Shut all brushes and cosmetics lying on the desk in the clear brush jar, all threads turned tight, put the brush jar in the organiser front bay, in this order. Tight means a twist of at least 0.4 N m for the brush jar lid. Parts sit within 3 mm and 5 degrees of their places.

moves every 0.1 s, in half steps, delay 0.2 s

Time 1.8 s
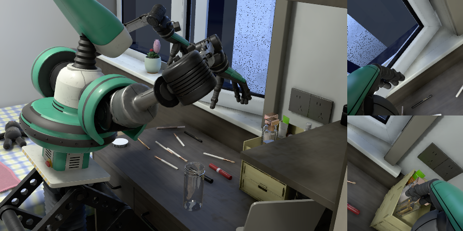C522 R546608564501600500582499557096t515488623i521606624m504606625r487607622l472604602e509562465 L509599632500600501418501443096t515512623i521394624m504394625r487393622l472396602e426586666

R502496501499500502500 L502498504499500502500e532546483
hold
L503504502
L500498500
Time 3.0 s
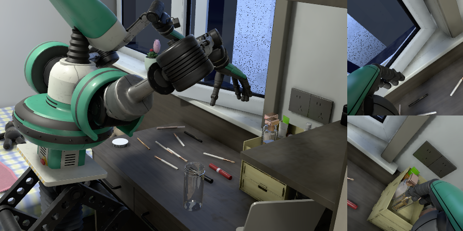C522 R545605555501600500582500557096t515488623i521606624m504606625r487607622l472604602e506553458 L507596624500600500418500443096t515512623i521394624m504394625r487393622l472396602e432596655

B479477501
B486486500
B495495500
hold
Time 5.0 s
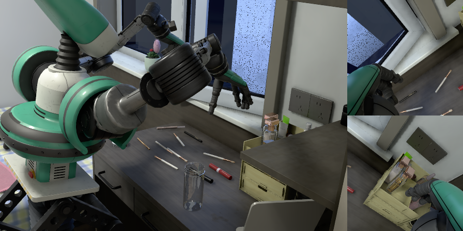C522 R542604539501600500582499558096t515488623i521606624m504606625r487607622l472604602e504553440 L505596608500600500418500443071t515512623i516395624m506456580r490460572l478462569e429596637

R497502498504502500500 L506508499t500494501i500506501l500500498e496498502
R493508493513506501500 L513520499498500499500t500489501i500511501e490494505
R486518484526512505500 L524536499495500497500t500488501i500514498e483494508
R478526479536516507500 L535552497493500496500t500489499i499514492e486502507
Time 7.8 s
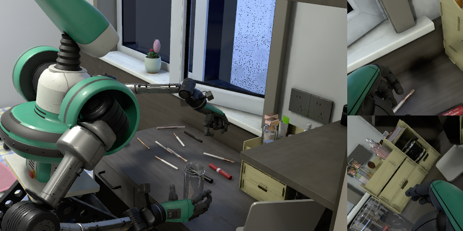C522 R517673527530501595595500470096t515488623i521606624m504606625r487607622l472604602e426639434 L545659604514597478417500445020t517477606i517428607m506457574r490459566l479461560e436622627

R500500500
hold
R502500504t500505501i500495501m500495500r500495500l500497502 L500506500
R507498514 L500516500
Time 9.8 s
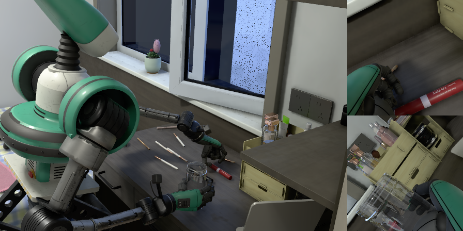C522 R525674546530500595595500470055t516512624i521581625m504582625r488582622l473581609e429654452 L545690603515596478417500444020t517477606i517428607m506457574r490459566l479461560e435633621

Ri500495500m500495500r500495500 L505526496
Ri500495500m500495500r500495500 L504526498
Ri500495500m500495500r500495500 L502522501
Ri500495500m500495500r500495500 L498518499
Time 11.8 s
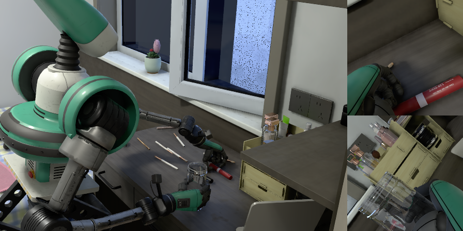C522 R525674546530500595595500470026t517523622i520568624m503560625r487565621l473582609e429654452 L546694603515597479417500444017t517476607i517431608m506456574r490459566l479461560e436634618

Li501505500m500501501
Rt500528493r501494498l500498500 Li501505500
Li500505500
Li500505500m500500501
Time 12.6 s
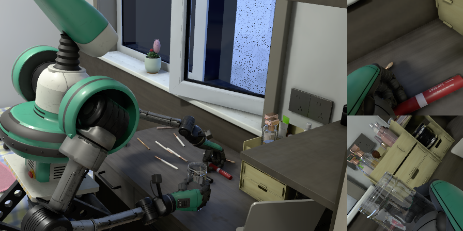C522 R525674546530500595595500470027t516522622i521568624m504560624r488565621l473579609e429654452 L546694603514597478417500444011t517476606i519443608m506456573r490459566l479461560e436634618

Lt500497499i500502498r500500499l500500499
Lt500494498i500504497m500500498r500500497l501500497
Lt501491498i501505496m500500497
Lt500493498m500500497r500500497l501499497
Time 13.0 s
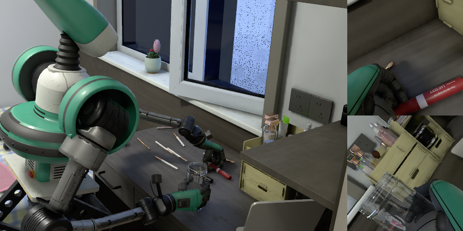C522 R525674546530500595595500470027t516522622i521568624m504560624r488565621l473579609e429654452 L546695602514597478417500444009t517476606i519447608m506456573r490459566l479461559e436634618

Lm500500497r500500497l501500497
Re514500485 Lt499497498m500500497
Re527500472 Lm500500497r500500497l500500498
Re535500468
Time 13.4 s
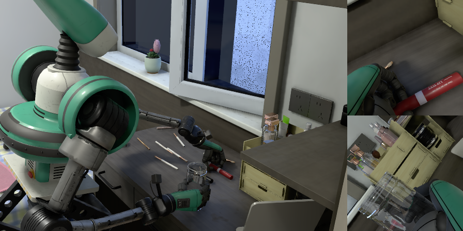C522 R525674546530500595595500470027t516522622i521568624m504560624r488565621l473579609e429654452 L546695602514597478417500444006t518471606i520445608m506456569r491460562l479461555e436635618

Rt498528493m501489495l501497500e539498468 Lm500500497r499500497l500500498
Re546496465
Re555494462 Lm500500497r500499498l500499498
R502498501e559494464 L499504502
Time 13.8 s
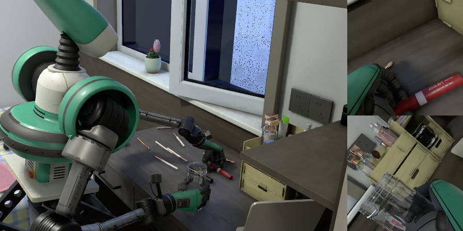C522 R525674546531500595595500469027t516522622i521568624m504560624r488565621l473578609e436654446 L546695602514597478417500444006t518472606i520445608m506456566r490460559l479461553e436635618

R502492501e534494477 L501496503
R502482501 L500484500m500499499r499499499l500499499
R505470503497500498500 L498458496504500500500t499499498i500506497m500499499e501480513
R511466505490502493500 L493432488509502504500t499501499i500505498l500499499
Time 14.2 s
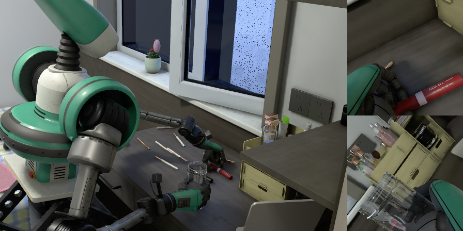C522 R525673546531500595595500469027t515522622i521568624m505560624r488565621l473578609e446653439 L546694602514597478417500444006t518471606i520445608m506456564r490459557l479460552e436635619

R525472509482506488500 L489406474518504512500r500499499l500499500
R537482512472508484500e468524553 L484390459527506517500i501505497
R544490517467508481500e491528551 L480378449533508519500t500498499i501505497
R545498519464510479500e520526535 L477376447535508523500t500497498i501506496
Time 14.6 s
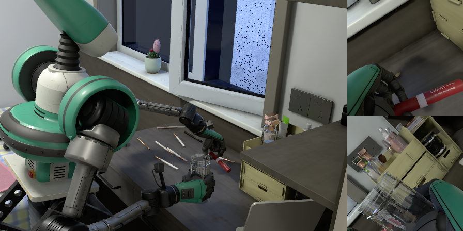C522 R528668547533506594594493468027t515522622i521568624m505560624r488565621l473578609e441654443 L544681600510598486416501445008t517473606i519445608m506455563r490458556l478458551e438629621

R545504519462510478500e535522527 L475376443537508524500t500496498
R542506515464510479500e535520527 L472380437537510524500t500495498i501507496
R538510515465510480500 L466396431539510525500t500496498
R532510516467510481500 L462414426539508525500e556424446
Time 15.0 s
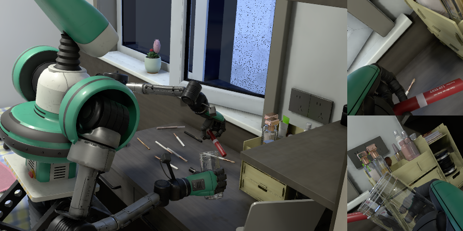C522 R539668551542526587589468466027t515522622i521568624m505560624r488565621l473578609e443659452 L538653589494599515413502451007t517472606i519445608m506455563r490458556l478458551e448616619

R526506512474508485500 L469438434533506519500e543424452
R517504506482504491500 L477462452525506513500e529438462
R507502504 L486484474e516468479
L495494492502500504500
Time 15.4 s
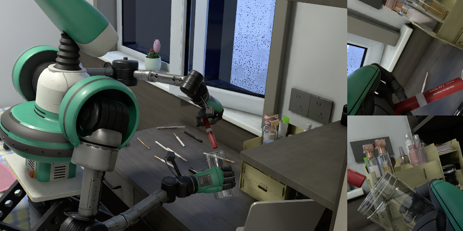C522 R546670553551538577581450470027t515522622i521568624m505560624r488565621l473578609e449663457 L531636576482590540410502456007t517472606i519445608m506455563r490458556l478458551e458601610

Lt499500498i501505497r500499499
Lt499502499i500503498r500499500
Li501504498m500501501r500500501l501501501
hold
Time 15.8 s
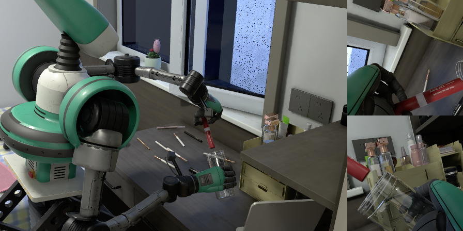C522 R547670554552539576581449471027t515522622i521568624m505560624r488565621l473578609e450663458 L530635575480588543410501456007t517472606i519445608m506455563r490457556l478458551e460597607

R500500500 Lt500498500i501504499m500501502
hold
hold
hold
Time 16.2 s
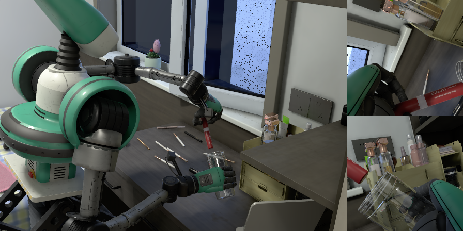C522 R547670554552539576581449471027t515522622i521568624m505560624r488565621l473578609e450663458 L530635575480588543410501456008t516474606i519446608m506456564r490457557l479459552e460597607

L500502500
L502508497502502501500
L505516492e507492490
Ri500483496r501493498l499498500 L513532480e511490479
L518546469e516504468
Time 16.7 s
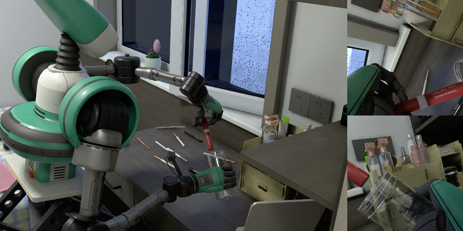C522 R547670554552539576581449471027t515522622i521568624m505560624r488565621l473578609e450663458 L530637574480588544410501457008t516473607i519445608m506456565r490457557l479459552e461597607

L518558464503500499500i501505497r500500501
L514564466
L509554475e507538471
L505540484t501498499i500504498e502530482
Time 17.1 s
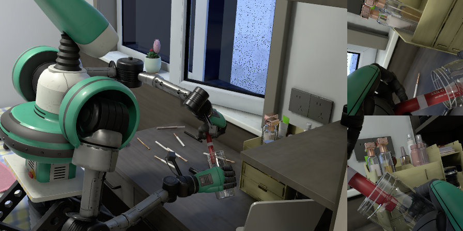C522 R547670554552539576581449471027t515522622i521568624m505560624r488565621l473579609e450663458 L534647568479587545410501457008t516473607i520446608m506456565r490458558l479459552e463598600

L503520492
hold
L501500498
hold
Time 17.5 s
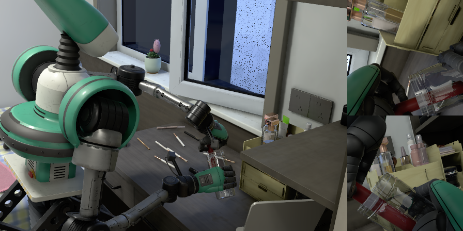C522 R547670554552539576581449471027t515522622i521568624m505560624r488565621l473579609e450663458 L535654565480587545410501457007t517473607i519445608m506456565r490457558l479459552e465604596

Lt500499499i501503498
L499498502i500501500
L498494503t500501500i500499500
L496488507t500502500
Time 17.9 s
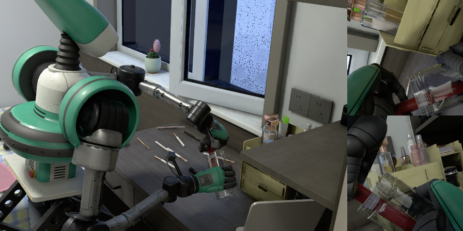C522 R547670554552539576581449471027t515522622i521568624m505560624r488565621l473579609e450663458 L535655565480587545410501457008t517473607i519445608m506456565r490457558l479459552e465604595

Rt499527493l500497500 L495484511497500501500t500503500i500499499
L490480522495498497500t500503500i500498499
L487480535490496493500t499505500i499493500m500500501r500501501l500500501
L484502551478492486500t498508501i498485500m500501505r500500503
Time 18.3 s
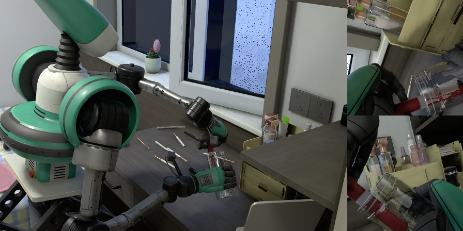C522 R547670554552539576581449471027t515521622i521568624m505559624r488565621l473578608e450663458 L534652567480588544410501457011t517476607i519444608m506456565r490457558l479459552e464603597

L482530562466486478500t499505500m500500506r500499504l500502505
L479554570458482473500t500501499i499492499m500500506r500500504e427546595
L478566571453482470500t501497499m500500504r500500502l500500503
L478570571453482470500t501496500m500500503r500500502l500500502
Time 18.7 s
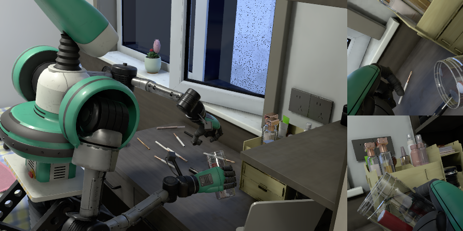C522 R547670554552539576581449471027t515521622i521567624m505559624r488565621l473578608e450663458 L531654575487595529412503452024t516483607i517431608m506457569r490458561l478460554e456607611

L477572569455482471500t501496500r500500502
L480574556461486475500l500500502
Rt500528494l499497501 L486576541473490480500t500499500r500501501l501500501e430538524
L493572522486494489500l501500501
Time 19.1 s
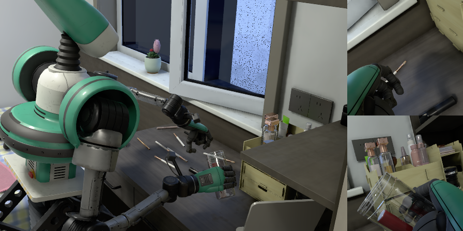C522 R547670554552539576581449471027t515521622i521567624m505559624r488565621l473578608e450663458 L527669589507600493420501440021t517479607i517429607m506456574r490458564l478461558e435619629

L497568508495496497500r500501501
L500552500
L500532500r500501501
L500516500
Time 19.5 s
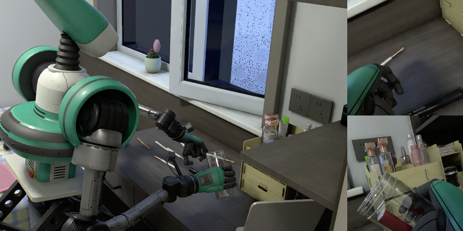C522 R547670554552539576581449471028t515520623i521567624m505559624r488565621l473578609e450663458 L526686594516597480424500435020t517478607i517429607m506456574r490459565l479461559e426626631

hold
hold
hold
L497506501500502500500
L496514500
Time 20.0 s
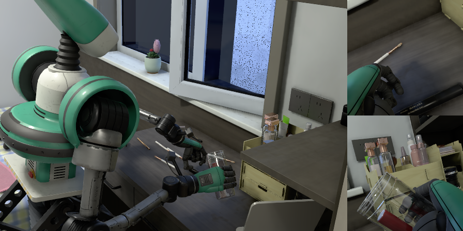C522 R547670554552539576581449471028t515520623i521567624m505559624r488564621l473578609e450663458 L526689594516597480424500435020t517478607i517429607m506456574r490459566l479461559e426629630

L496522500500502500500
Rt501529494r500493498l500498500 L498526499
L499522497
L499516497
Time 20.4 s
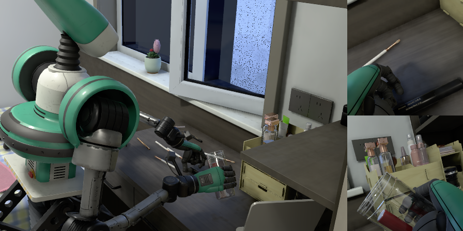C522 R547670554552539576581449471028t515520623i521567624m505559624r488564621l473578609e450663458 L525692593516597480423500436020t517478607i517429607m506456574r490459566l479461559e425630630

L500508500
Lm500500501
hold
Lm500500502
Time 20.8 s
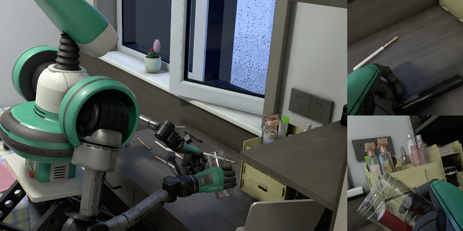C522 R547670554552539576581449471028t516520623i521567624m505559624r488564621l473578609e450663458 L525695593516597480423500437020t517478607i517429607m506456573r490459566l479461559e425631629

Lt500497500i500503500
Lt500495500i500505500
Lm500500501
L498504499i501505500
Lt501498500i501505500e501494503
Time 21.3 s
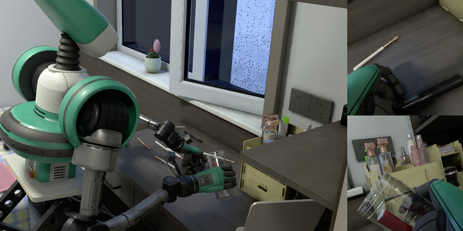C522 R547670554552539576581449471028t516520623i521567624m505559624r488564621l473578609e450663458 L525695593516597480423500437017t517476607i517431607m507456573r490459566l479461559e425631629

Lt500503500i500505500
Li500505500
Li501505500
Li501505500
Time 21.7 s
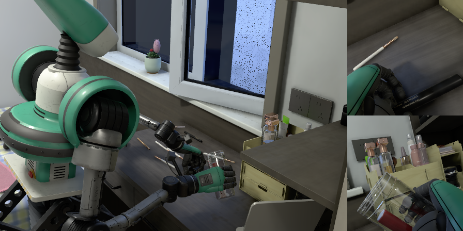C522 R547670554552539576581449471028t516520623i521567624m505559624r488564621l473578609e450663458 L525695593516597480423500437012t517474607i518437608m507456573r490459566l479461559e425630629

Li501505500
Li500505500
Li500505500
Lt500498499i500501499
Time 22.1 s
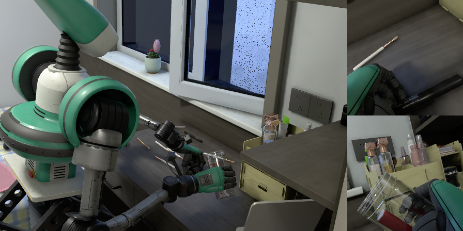C522 R547670554552539576581449471028t516520623i521567624m505559624r488564621l473578609e450663458 L525695593516597480423500437012t517476607i519442608m507456573r490459566l479461559e425630629

Lt500495499i500502498m500500499r500500498l500500499
Lt501492498i501504496m500500497r500500497l500500497
Li501505496
L500500500t500493498i501508497m500500497r500500497l501500497
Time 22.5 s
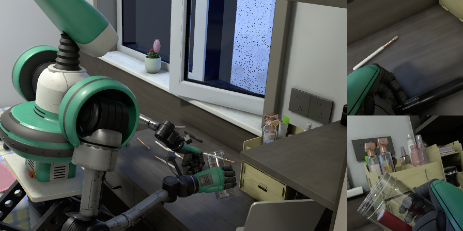C522 R547670554552539576581449471028t516520623i521567624m505559624r488564621l473578609e450663458 L525695593516597480423500437009t517475606i519446607m507456573r490459566l479461559e425630629

L500494500m500500497r500500497l501499498
L500482500500502500500m500500497l501499498
L500462500502502501500t499498498i502509495m500500497r500500497l500500498
L501442498507502504500t499501499i502507496m500500497l500500498
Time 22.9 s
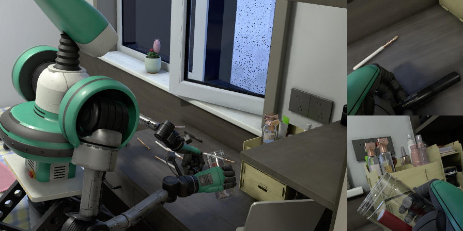C522 R547670554552539576581449471028t516520623i521567624m505559624r488564621l473578609e450663458 L525695593516597480423500437005t518470607i518444609m507456569r490460562l479460555e425630629

L502418494515506510500m500500497r500499497l500500498
L500400488522508514500t499501499l500499499e539448506
Rt501529493r501492497l500498500 L500386488529510518500t499499499r499499499l500499499e552436500
L501380487534512522500t500498498i501507495m500499499r499499499e558430492
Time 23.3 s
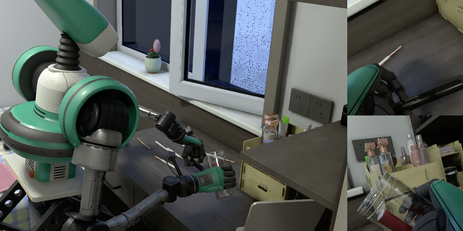C522 R547670554552539576581449471028t516520623i521567624m505559624r488564621l473578609e450663458 L525683593512598485421501439006t517471607i519444609m507456566r491459559l479460553e427626631

L500376486534514524500t500496498i500508495m500499499l500499499e559428483
L501378484534512524500i501508495m500499499r500499499e560426474
L506390473534512522500t500495498i501509495m500500499r500499499e565426461
L513404458534512522500r500499499
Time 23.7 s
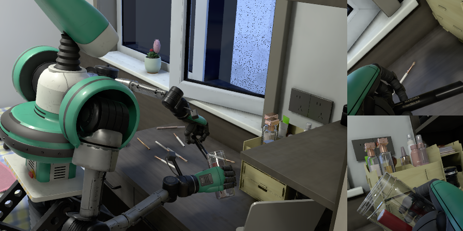C522 R547670554552539576581449471028t516520623i521567624m505559624r488564621l473578609e450663458 L525658592498600508416503446006t517471606i519445608m507455564r490458557l478459552e438611629

L521428438532512521500t500497498i502508496
L528448420529510518500t500500499i501506497e571446412
L524470430522508514500i501505497e554448420
L517482451513504509500t500500499i501506497m500500501r500500501e532464442
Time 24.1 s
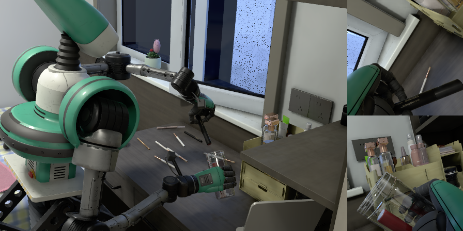C522 R547670554552539576581449471028t516520623i521567624m505559624r488564621l473578609e450663458 L527638585485593533411502454005t517470607i518444609m507455563r490457556l478458551e453597618

R500498500498500499500 L508492477505502503500l500501501
R499500502 Li501506497m500501502
hold
hold
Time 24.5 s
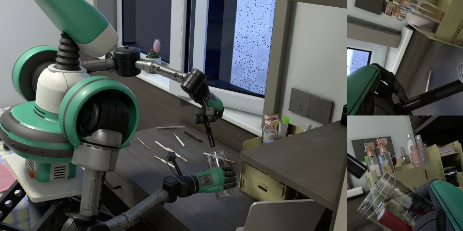C522 R547670554552539576581449471028t516520623i521567624m505559624r488564621l473578609e450663458 L531633574479587545410501457007t517472607i519445609m507455564r490457557l478458552e461590605

L503506495500502500500
L507516490
L515532481500502500500
L521548471
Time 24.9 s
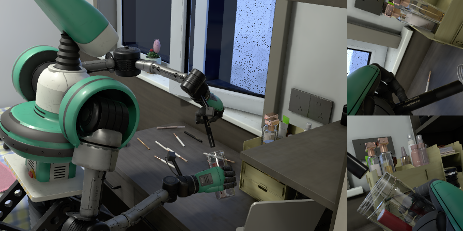C522 R547670554552539576581449471028t516520623i521567624m505559624r488564621l473578609e450663458 L531634574480587545409501458006t517472607i519445609m507456565r490457557l478459552e461590605

L526560464500502500500
L526562460i501506496
L518554464t499498498m500499499
L511538476t500497498i502507495r500500499l501499499
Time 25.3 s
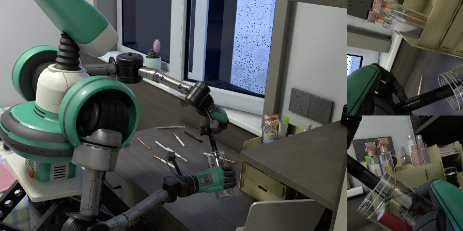C522 R547670554552539576581449471028t516520623i521567624m505559624r488564621l473578609e450663458 L534642569480587545409500459006t517472607i519445609m507456565r490457557l478459552e464595599

L505520489t499498498i501506496m500499498
L500506496t500499499i501505497m500500499
Lm500500501l500500501
Lr500500501
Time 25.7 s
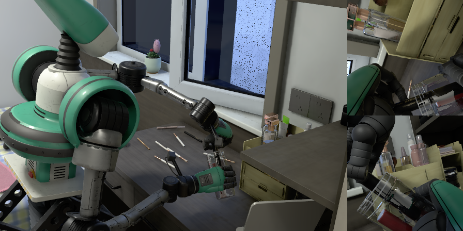C522 R547670554552539576581449471028t516520623i521567624m505559624r488564621l473578609e450663458 L538652563480587545409501459006t517472606i519445608m507455564r490457557l478458552e466600592

L499498502i501504498
Lt500499500i500501500m500500499r500501500l500500499
L500494504t500501500i500499500r500500499
L497488508
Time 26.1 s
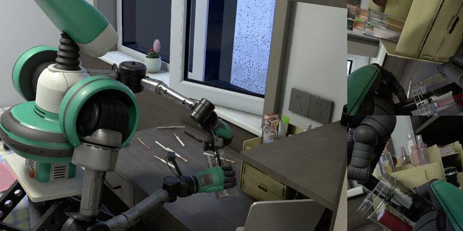C522 R547670554552539576581449471028t516520623i521567624m505559624r488564621l473578609e450663458 L538652563481587545409501459007t517472606i519445608m507455565r490457557l478458552e466600592

L494482513t500502500i500499499
L494478532495496497500t499503500i499498500
L495480556491490492500t499506501i499494500m500500502r500500501l501500501
L499502587484484485500t500504500i499490500m500501505r500501504l500500501
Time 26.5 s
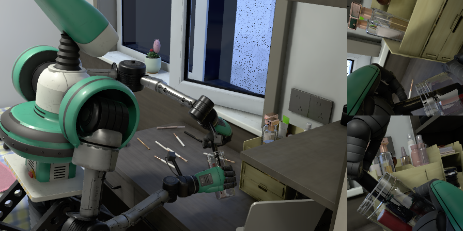C522 R547670554552539576581449471028t516520623i521567624m505559624r488564621l473578609e450663458 L538651564481587545409501459009t517473606i519443608m507455563r490458557l478458551e466599594

L502526608475478479500t500500499i499492499m500502507l501502505
L505544622471472474500t501497499m499501507r500503504l500501503
L507552629470470473500t501496500i500499500m499500505r500503504l501503504
L506556628468470472500t501496500m500499503r500502503l501502503e432540573
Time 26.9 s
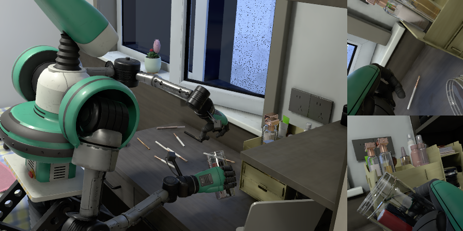C522 R547670554552539576581449471028t516520623i521567624m505559624r488564621l473578609e450663458 L537651581486594532414504449018t516478607i517434608m507456568r490458560l478459553e459601609

L506556628468468472500m500500502r500500502e432536561
L506556628469468471500r500499502l500500502e435536549
L505556625471470472500m500500501e440536538
L502562608475474477500e454536523
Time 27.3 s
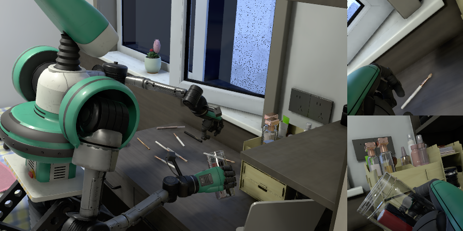C522 R547670554552539576581449471028t516520623i521567624m505559624r488564621l473578609e450663458 L540663607501600506429505430014t517473606i517433608m506456573r490461564l479462557e445610625

L502568585479480481500r500499501l500499501e467534510
L502572552487488487500
L500572522494494494500
L500558504499498497500
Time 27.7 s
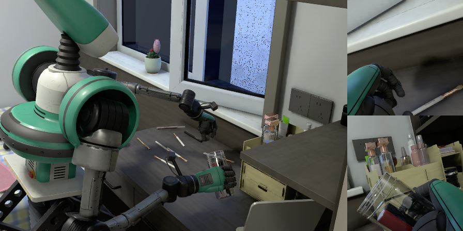C522 R547670554552539576581449471028t516520623i521567624m505559624r488564621l473578609e450663458 L541674627517598490443501418013t518473606i517433608m506457574r490460565l479462559e435617630

L501538498
L501518498
hold
hold
